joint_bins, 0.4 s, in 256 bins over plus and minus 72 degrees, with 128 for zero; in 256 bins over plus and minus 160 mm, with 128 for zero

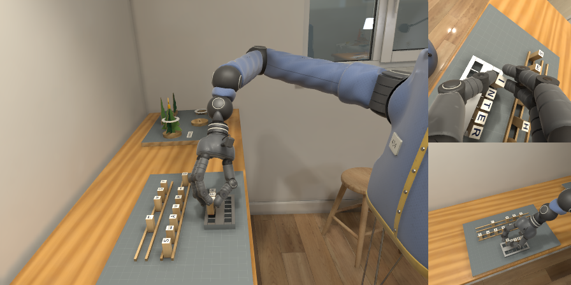R joints 101 51 -94 129 -48 8 148, 628 -15 93, 10 65 -76, 88 30 38, 10, tips 0 -17 177, 15 14 178, -15 17 178. Torso joints 489. Base. Camera 558 710 543, 7 -93 -37, -100 -5 -6

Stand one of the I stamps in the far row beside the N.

128 128 128 127 128 129 126 0 128 128 128 128 128 128 128 128 128 128 128 128 128
